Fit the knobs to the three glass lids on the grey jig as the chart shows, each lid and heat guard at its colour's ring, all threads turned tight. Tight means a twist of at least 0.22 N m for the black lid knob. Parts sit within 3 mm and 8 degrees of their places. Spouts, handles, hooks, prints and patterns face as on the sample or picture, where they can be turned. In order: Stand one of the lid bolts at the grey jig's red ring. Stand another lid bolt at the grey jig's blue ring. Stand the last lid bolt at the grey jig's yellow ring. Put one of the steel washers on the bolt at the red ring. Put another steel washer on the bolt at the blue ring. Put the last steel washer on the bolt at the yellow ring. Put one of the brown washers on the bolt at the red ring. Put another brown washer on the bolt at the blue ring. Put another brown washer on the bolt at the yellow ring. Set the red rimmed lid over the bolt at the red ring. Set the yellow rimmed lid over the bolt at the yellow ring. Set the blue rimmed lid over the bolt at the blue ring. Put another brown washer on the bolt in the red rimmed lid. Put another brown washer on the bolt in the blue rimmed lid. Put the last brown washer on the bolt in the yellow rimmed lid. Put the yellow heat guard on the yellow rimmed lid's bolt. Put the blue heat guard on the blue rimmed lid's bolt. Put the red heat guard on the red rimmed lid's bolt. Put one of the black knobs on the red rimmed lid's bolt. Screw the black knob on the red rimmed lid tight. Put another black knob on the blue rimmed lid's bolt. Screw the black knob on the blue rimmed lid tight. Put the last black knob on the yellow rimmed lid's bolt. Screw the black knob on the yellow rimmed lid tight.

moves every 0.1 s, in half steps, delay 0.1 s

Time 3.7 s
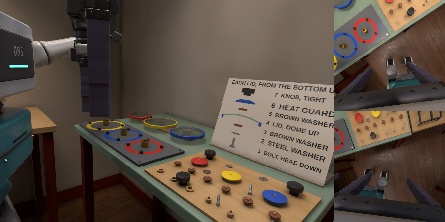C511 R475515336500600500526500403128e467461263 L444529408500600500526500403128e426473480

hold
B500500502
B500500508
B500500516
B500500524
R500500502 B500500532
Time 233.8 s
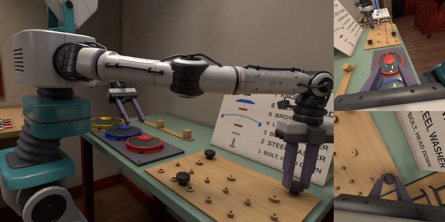C511 R588569378499600499600501507038e513502377 L471554464548564440422500437060e390518561

R496420504500498500500
R477424516500490500500
R456440529500484500500
R437462537502476500500 L500500500
R424484548502470502500
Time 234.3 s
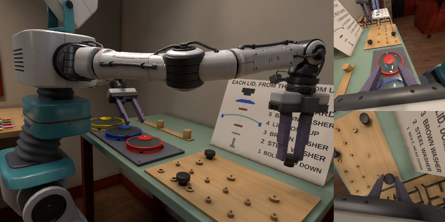C511 R582552383501600499599500516038e510498369 L471554464548564440422500437060e390518561

R413498557502466502500
R409502561502466502500
R407500559502466504500
R407500561502464504500
R407500561502464502500
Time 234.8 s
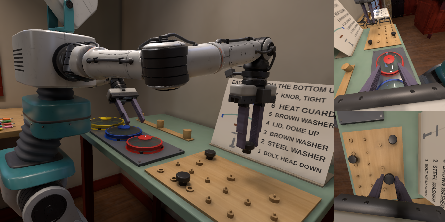C511 R558551398501600499589500546038e500497354 L471554464548564440422500437060e390518561

R407500561500464502500
R409500561500464502500
R409500561502464504500
R409500561502464504500
R409500561502466502500
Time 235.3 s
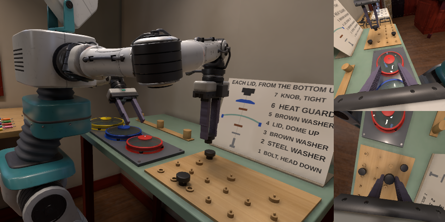C511 R531550415501600499566500575038e496496350 L471554464548564440422500437060e390518561

R409500561502466502500
R409500561500464502500
R409500561500464502500e531502537 Le500500500
R409500561502464502500
R409498561502464502500
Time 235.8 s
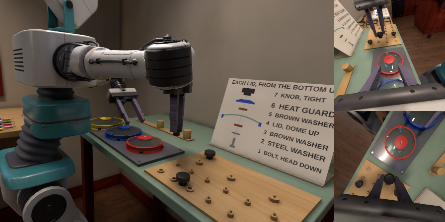C511 R506550432501600499537500593038e503496358 L471554464548564440422500437060e390518561

R409500559500466504500
R411498559500466502500
R411498559500466502500
R422498552502470502500
R441500540502476502500
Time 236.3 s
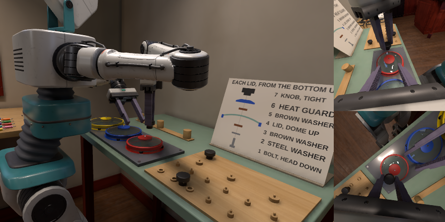C511 R484550446501600499509501600038e514498377 L471554464548564441422500437060e390518561

R464500523502486502500
R485500509500494500500
R496500502
hold
hold
hold
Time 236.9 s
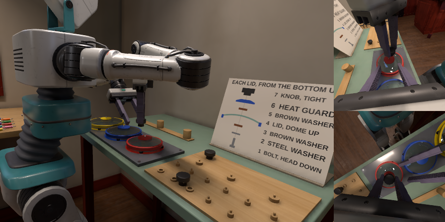C511 R477550450501600500499500600038e517499389 L471554464548564440422500437060e390518561

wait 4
R512514501
R522530502
R520540500
R514538501
R508528501
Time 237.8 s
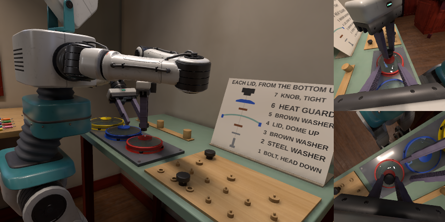C511 R481555450500600499500501600038e516501386 L471554464548564440422500437060e390518561

R502516500
R500508500
hold
hold
R500502502500544502500e500494500 L507514492
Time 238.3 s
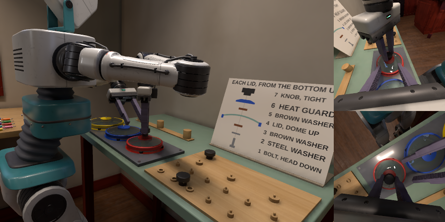C511 R482559450501600499499501600038e516503385 L471554464548564440422500437060e390518561

R500502502500586502500 L513528485
R500502502502602500500 L518536479
R500502502502604500500 L517540481
R500502502500604500500 L515538483
R502502502500604500500 L511532489
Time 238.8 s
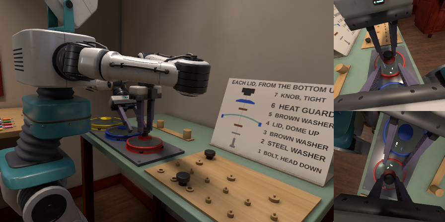C511 R482559451500600500571500570038e516503385 L475562459548564440422500437060e393523558

R502502502500602500500e500494498 L506524494
R502502502502604500500 L502518498
R502502502500604500500 L500512500
R502504502500604500500
R502504500500604500500
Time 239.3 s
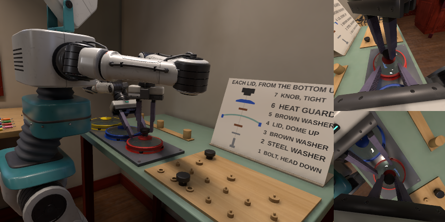C511 R482559451499600499596501472038e516502385 L476566458549563440422500437060e394526556

R502504500502602498500
R502504500500602500500
R502504500500604500500e500496498
R502504500500604500500
R502504500500602500500
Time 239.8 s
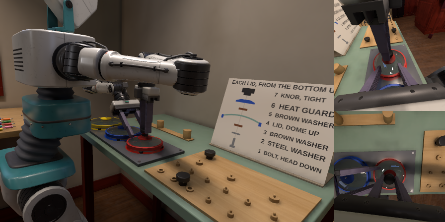C511 R482559451500600500540500409038e516502384 L476566458549563440422500437060e394526556

R502504500500602500500
R502504500500604500500
R500504498500604500500
R500504498500598500510e500494496
R500504500500564500500
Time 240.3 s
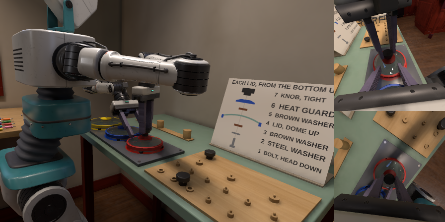C511 R482559450500600500448500414038e516502384 L476566458549563440422500437060e394526556

R500504500500528500500
hold
R500502500500502500500
hold
hold
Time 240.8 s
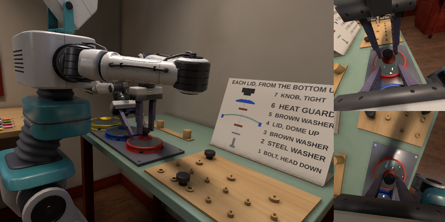C511 R482560450500600500431500427048e516502384 L476566458549563440422499437060e394527556

hold
hold
R502500500500454500500
R502500500500408500500
R500500500500394500500
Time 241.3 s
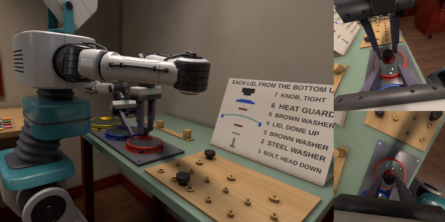C511 R482560450500600500460500409048e516502384 L476566458549563440422499437060e394527556

R500500500500392500500
R500500500500392500500
R500500500500392500500e500496502
R500500500500390500500
R502500500500390500500
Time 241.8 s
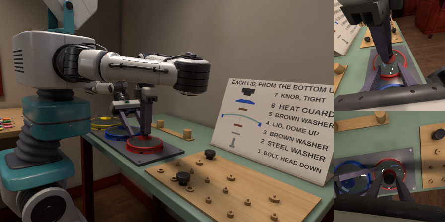C511 R482560450500600500548500412048e516502384 L476566458549563439422499437060e394527556

R502500500500392500500
R500500500500392500500
R500500500500392500500
R500502500500392500500e500496504
R500502500500392500500
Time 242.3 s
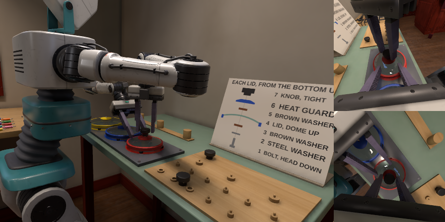C511 R482560450499600500600501496048e516503384 L476566458549563440422499437060e394527556

R500500500500390500500
R502500500500390500500
R502500500500392500500
R500500500500392500500
R500500500500392498500e502496500
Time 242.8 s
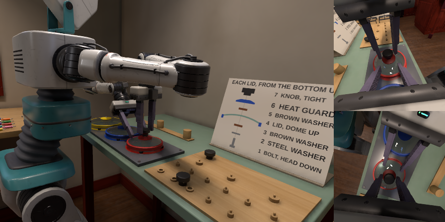C511 R482560451499600500555501583048e516503384 L476566458549563440422499437060e394527556

R500500500500392498500
R502500500500392500500
R502500500500390502500
R502502498500390500500
R500502500500392500500
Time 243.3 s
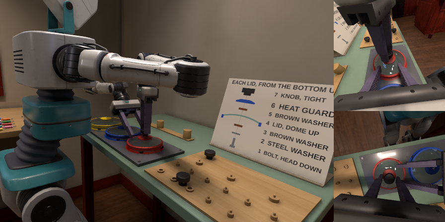C511 R482560451500600500457500590048e516503385 L476566458549563439422499437060e394527556

R500500500500392500500e500496500
R500500500500392500500
R500500500500392500483
R500500500500392500500
R500500500500398500500
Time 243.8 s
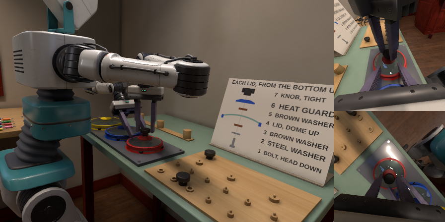C511 R482560451501600500400501510048e516504385 L476566458549563440422499437060e394527556

R502500500500436500500
R502500500500486502500
R500500500500542502500
R500500500500586500500e500492502
R500500500500606500490
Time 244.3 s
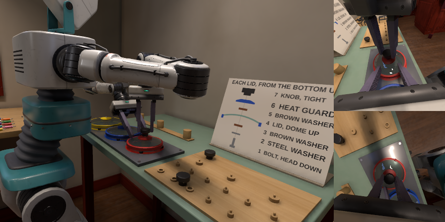C511 R482560450500600500400500494038e516504384 L476566458549563440422499437060e394527556

R500500500500608500500
R500500500500608500500
R500500500500608500500
R500500500500608500500
R500500500500608500500e502494498
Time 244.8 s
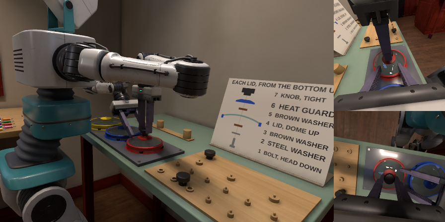C511 R482560450501600500443500582038e516504385 L476566458549563439422499437060e394527556

R500500500500610500500
R500500500500610500500
R500500500500608500500
R500500500500608500500
R500500500500608500500
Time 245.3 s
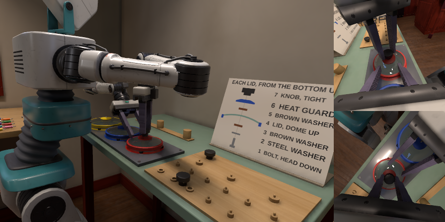C511 R482560450500600499541500591038e516503385 L476566458549563439422499437060e394527556

R500500500500608502500e498494498
R500500500502610502500
R500500500500610500500
R500500502500608500500
R500500502500608500500
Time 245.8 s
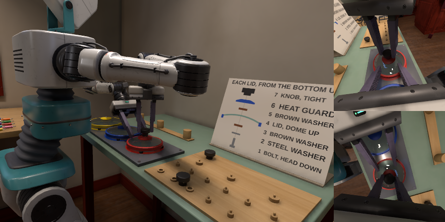C511 R482560450500600500599500512038e516503384 L476566458549563440422499437060e394527556

R500500502500608500500e502494494
R500500502502608500500
R500500502502610500500
R500500502502610500500
R502500502502608502500
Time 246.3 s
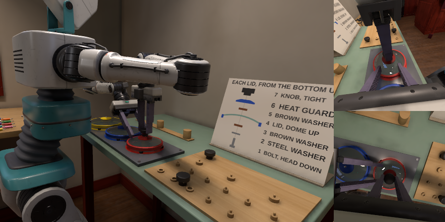C511 R482560450500600500553500415038e516502384 L476566458549563440422499437060e394527556

R502500500502608502500
R502500500500608500500e500494498
R500500502500608500500
R500500502500610500500
R500500500500602500510
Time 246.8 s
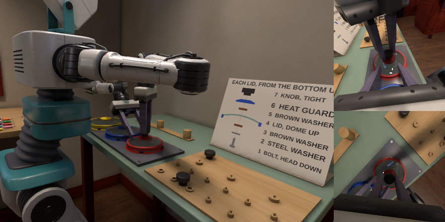C511 R482560451500600500455500410038e516502384 L476566458549563439422499437060e394527556

R500500500502566500500
R500500500502528500500
R500500500500508500500
hold
R502502500
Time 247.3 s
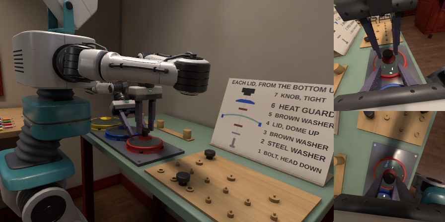C511 R482560451500600500430500428048e516502384 L476566458549563439422499437060e394527556

R502502500500500500500
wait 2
R500500500500454500500
R500500500500408500500
R500500500500392500500e500496498
R500500500500392500500
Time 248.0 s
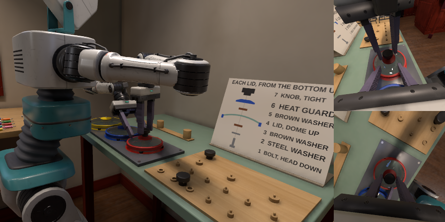C511 R482560451500600500467501406048e516502384 L476566458549563439422499437060e394527556

R502500500500390500500
R502500500500390500500
R500500500500392500500
R500502498498392500500
R500502500498390500500e502496504
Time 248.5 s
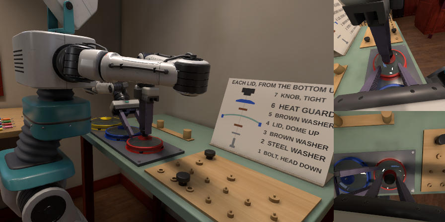C511 R482560451500600501556501417048e516503384 L476566458549563439422499437060e394527556

R502500500500390500500
R502500500500392500500
R500502500500392500500
R500500500500390500500
R500500500500390500500
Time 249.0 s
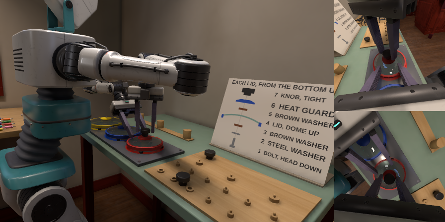C511 R482560451500600500600500505048e516503384 L476566458549563439422499437060e394526556

R500500500500390500500
R502500500500392500500
R502500498500392500500e500494498
R500500500500390500500
R500500500500390500500
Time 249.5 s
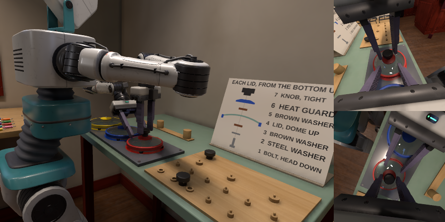C511 R482560451500600500547500588048e516503384 L476566458549563439422499437060e394527556

R502500500500392500500
R502500500500392500500
R500500500500390500500
R500502500500390500500
R500502500500392500500e500496498
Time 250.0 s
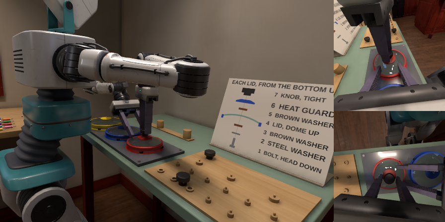C511 R482560451500600500448501585048e516504385 L476566458549563439422499437060e394527556

R500500500500392500500
R502500500500390500483
R502500500500390500500
R500500500500398500500
R500500500500438500500
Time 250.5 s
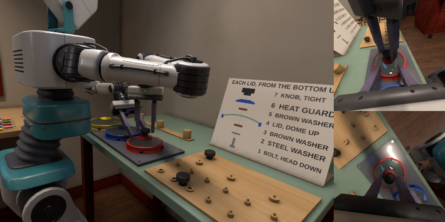C511 R482560451501600500400501499048e516504385 L476566458549563439422499437060e394527556

R500502500500486502500
R500500500500542502500
R500500500500586500500e502494498
R500500500500606500500
R500500500500608500490
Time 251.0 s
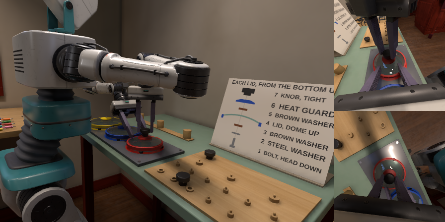C511 R482560451501600500400501504038e516504384 L476566458549563439422499437060e394527556

R500502500500608500500
R500502500500608500500
R500500500500608500500
R500500500500610502500e500494496
R500500500502610502500
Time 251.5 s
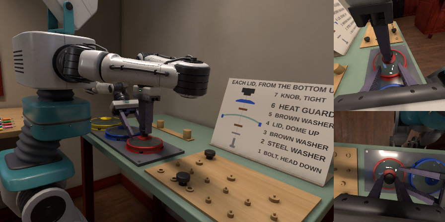C511 R482560450501600499460501592038e516503385 L476566458549563439422499437060e394527556

R500500500500608500500
R500502500500608500500
R500502502500608500500
R500500502500608500500
R500500502500608500500e500494500
